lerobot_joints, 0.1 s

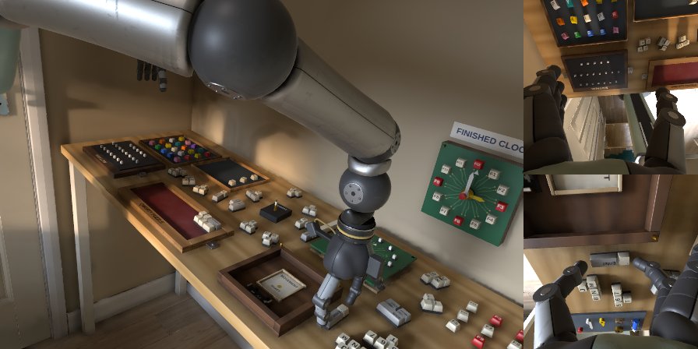R joints 81 55 -108 71 -63 3 95, 555 -468 852, 2 0 -100, 98 21 2, 65, tips 0 -43 145, 23 103 129, 0 40 147, -23 103 129. L joints -37 137 27 117 -55 23 -120, 476 320 1082, 0 0 -100, 0 -100 0, 126, tips 0 76 145, 23 -74 147, 0 -74 147, -23 -74 147. Torso joints 813. Base. Camera 108 -833 1317, 52 76 -39, 85 -52 12
{"right_j1.pos": 81.2, "right_j2.pos": 54.7, "right_j3.pos": -108.2, "right_j4.pos": 70.6, "right_j5.pos": -63.2, "right_j6.pos": 2.7, "right_j7.pos": 95.5, "right_grip.pos": 51, "right_thumb_x.pos": 0.0, "right_thumb_y.pos": -42.9, "right_thumb_z.pos": 144.9, "right_index_x.pos": 23.0, "right_index_y.pos": 102.7, "right_index_z.pos": 129.0, "right_middle_x.pos": 0.0, "right_middle_y.pos": 39.6, "right_middle_z.pos": 146.6, "right_ring_x.pos": -23.0, "right_ring_y.pos": 102.7, "right_ring_z.pos": 129.0, "left_j1.pos": -37.0, "left_j2.pos": 137.4, "left_j3.pos": 27.0, "left_j4.pos": 116.8, "left_j5.pos": -55.1, "left_j6.pos": 23.1, "left_j7.pos": -119.5, "left_grip.pos": 100, "left_thumb_x.pos": 0.0, "left_thumb_y.pos": 75.7, "left_thumb_z.pos": 144.9, "left_index_x.pos": 23.0, "left_index_y.pos": -74.1, "left_index_z.pos": 146.5, "left_middle_x.pos": 0.0, "left_middle_y.pos": -74.1, "left_middle_z.pos": 146.5, "left_ring_x.pos": -23.0, "left_ring_y.pos": -74.1, "left_ring_z.pos": 146.5, "t1.pos": 813.1, "forward.pos": 0.0, "left.pos": 0.0, "turn_left.pos": 0.0}

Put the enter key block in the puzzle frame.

{"right_j1.pos": 80.5, "right_j2.pos": 54.2, "right_j3.pos": -108.2, "right_j4.pos": 69.8, "right_j5.pos": -62.4, "right_j6.pos": 2.7, "right_j7.pos": 95.3, "right_grip.pos": 44, "right_thumb_x.pos": 0.0, "right_thumb_y.pos": -40.9, "right_thumb_z.pos": 144.9, "right_index_x.pos": 23.0, "right_index_y.pos": 102.1, "right_index_z.pos": 129.3, "right_middle_x.pos": 0.0, "right_middle_y.pos": 35.6, "right_middle_z.pos": 146.6, "right_ring_x.pos": -23.0, "right_ring_y.pos": 102.1, "right_ring_z.pos": 129.3, "left_j1.pos": -37.0, "left_j2.pos": 137.4, "left_j3.pos": 27.0, "left_j4.pos": 116.8, "left_j5.pos": -55.2, "left_j6.pos": 23.1, "left_j7.pos": -119.5, "left_grip.pos": 100, "left_thumb_x.pos": 0.0, "left_thumb_y.pos": 75.8, "left_thumb_z.pos": 144.9, "left_index_x.pos": 23.0, "left_index_y.pos": -74.1, "left_index_z.pos": 146.5, "left_middle_x.pos": 0.0, "left_middle_y.pos": -74.1, "left_middle_z.pos": 146.5, "left_ring_x.pos": -23.0, "left_ring_y.pos": -74.1, "left_ring_z.pos": 146.5, "t1.pos": 813.2, "forward.pos": 0.0, "left.pos": 0.1, "turn_left.pos": 0.0}
